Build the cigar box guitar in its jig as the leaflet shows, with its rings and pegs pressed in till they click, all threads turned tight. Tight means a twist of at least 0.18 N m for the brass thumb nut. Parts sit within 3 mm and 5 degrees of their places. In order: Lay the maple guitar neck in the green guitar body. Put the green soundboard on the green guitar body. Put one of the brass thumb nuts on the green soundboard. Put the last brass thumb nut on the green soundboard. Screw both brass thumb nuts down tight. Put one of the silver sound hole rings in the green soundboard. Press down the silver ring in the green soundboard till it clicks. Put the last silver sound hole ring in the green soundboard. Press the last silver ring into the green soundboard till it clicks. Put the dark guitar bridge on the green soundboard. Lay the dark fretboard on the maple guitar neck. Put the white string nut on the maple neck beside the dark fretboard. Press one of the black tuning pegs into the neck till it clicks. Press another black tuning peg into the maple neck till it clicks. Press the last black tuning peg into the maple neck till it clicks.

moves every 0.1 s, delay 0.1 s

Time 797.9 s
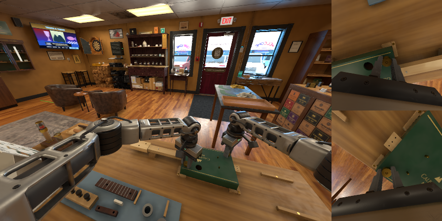C526 R579616354500600500419500442024e590553283 L523616340500600500431500573023e457551312

R500500500500498500500 L500500500500498500500
R500500500500493500500 L500500500500493500500
R500500500500474500500 L500500500500474500500
R500500500500455500500 L500500500500455500500
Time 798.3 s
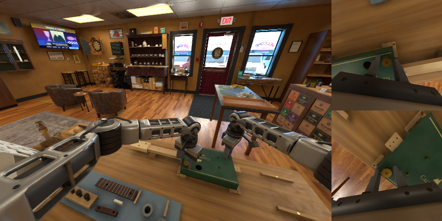C526 R579616354500600500424500435036e590553283 L523616340500600500425500566035e457551312

R500500500500446500500 L500500500500446500500e499506499
R500500500500444500500 L500500500499444500500
R500500500500443500500 L500501500499443500500
R500500500500443500500 L500500500500443501500
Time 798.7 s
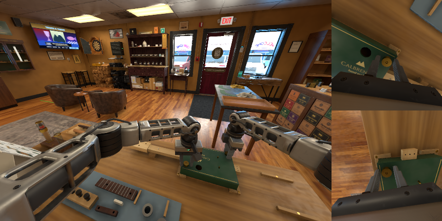C526 R579616354500600500493500400036e590552283 L523616340500600499400500494035e456553312

R500500500500443500500 L500500500500444501500
R500500500500444501500 L500500500500444500500
R500500500500444501500 L500500500500443500500
R500500500501443500500 L500500500500443500500
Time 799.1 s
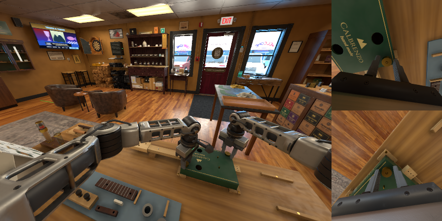C526 R579616354499600499568500427036e590552283 L523616340500600500437500422035e457554312

R500499500501443500500 L500500500500444500500
R501499500500444500500 L500500500500444500500
R500500500500444500500 L500500500499443500500
R499501500500443500500 L500500500499443500500
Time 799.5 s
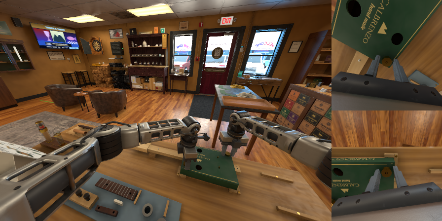C526 R579616354500600500600500502036e591551283 L523616340500600500515500401035e456555311

R500500500500443500500 L500500500500444501500e502507498
R500500500500444500500 L500500500500444501500
R500500500500444500500 L500500500500443500500
R500500500500443501500 L500501500500443500500
